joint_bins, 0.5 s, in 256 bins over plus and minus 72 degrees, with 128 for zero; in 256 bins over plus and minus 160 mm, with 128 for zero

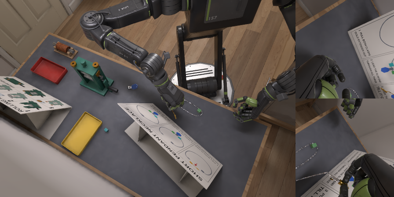R joints 102 78 -103 126 82 -55 -12, 417 -274 1006, 17 -24 -96, 54 84 -11, 0, tips 18 37 106, 19 55 108, 6 45 63, -10 43 56, -22 42 51. L joints 42 26 -43 104 68 -71 99, 464 -32 989, -27 -91 -31, -70 -4 71, 6, tips 18 -32 107, 18 -63 108, 6 -44 74, -10 -40 66, -21 -39 60. Torso joints 448. Base. Camera 778 -302 1871, -43 -7 -90, 10 99 -12

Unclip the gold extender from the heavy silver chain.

122 109 132 124 103 128 189 0 128 128 128 128 128 128 128 128 128 128 128 128 128 128 128 122 130 141 125 140 132 145 16 128 128 128 128 128 128 128 128 128 128 128 128 128 128 128 128 128 128 128
